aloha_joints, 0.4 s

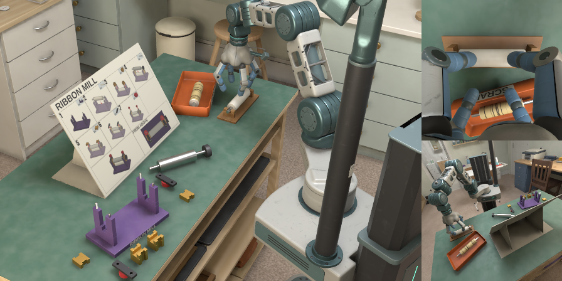R joints 40 -29 29 85 0 66 -77, 614 -192 87, 0 0 -100, 41 91 0, 69, tips 0 -44 157, 44 0 158, 0 44 158, -44 0 158. Torso joints 509. Base. Camera -579 1028 1090, 59 -55 -59, -67 -74 2
[0.704, -0.509, 0.509, 1.482, -0.002, 1.149, -1.342, 0.43, 0.000, -0.044, 0.157, 0.044, 0.000, 0.158, 0.000, 0.044, 0.158, -0.044, 0.000, 0.158, 0.509, 0.000, 0.000, 0.000]

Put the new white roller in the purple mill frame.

[0.730, -0.532, 0.511, 1.573, -0.001, 1.057, -1.347, 0.43, 0.000, -0.043, 0.157, 0.044, 0.000, 0.158, 0.000, 0.045, 0.158, -0.045, 0.000, 0.158, 0.509, 0.000, 0.000, 0.000]
